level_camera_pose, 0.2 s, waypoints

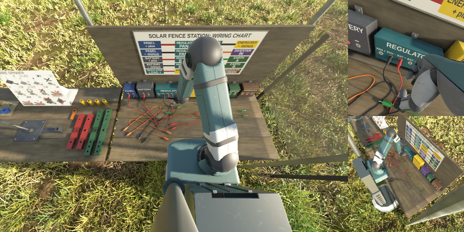R -22 768 492, -38 92 -8, 18 16 97, 16, tips 17 25 106, 17 68 107, 7 43 74. Base. Head 0 64. Camera 899, 0 90 44, 100 0 0
R494692373462592492518516597016t500500500i500500500m500500500 B500500500 E500500

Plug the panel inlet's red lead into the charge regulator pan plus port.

R511694371479598496505506600016
